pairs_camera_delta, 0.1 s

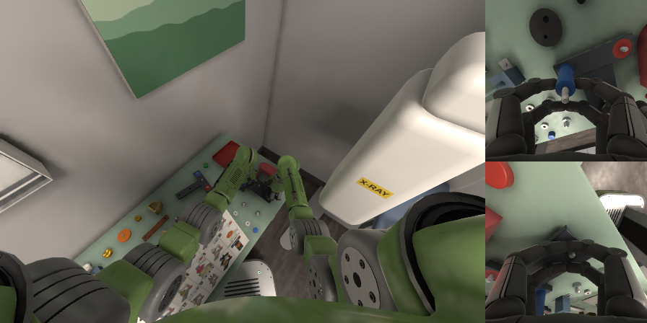R 141 173 931, -21 63 75, 18 78 -61, 0, tips 18 -4 127, 18 6 128, -18 6 129, -18 -5 130. L 12 123 905, 0 56 83, 91 -35 24, 19, tips 20 16 131, 18 -19 130, -18 -5 129, -18 5 129. Base. Head -7 56. Camera 1683, 0 -56 -83

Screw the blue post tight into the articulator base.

R: position x=+0 y=+10 z=+6 rotation rx=-1.0 ry=-0.8 rz=+0.5 thumb thumb_x=+0 thumb_y=+6 thumb_z=-1 index index_x=+0 index_y=-12 index_z=-5 middle middle_x=+0 middle_y=-11 middle_z=-7 ring ring_x=+0 ring_y=+12 ring_z=-7 | L: position x=-1 y=+0 z=+1 rotation rx=-0.1 ry=+2.3 rz=+3.3 grip=-14 thumb thumb_x=-1 thumb_y=-18 thumb_z=-12 index index_x=-2 index_y=+26 index_z=-16 middle middle_x=+0 middle_y=+22 middle_z=-18 ring ring_x=+0 ring_y=-24 ring_z=-19 | base forward=+0 left=+0 turn_left=+0.0
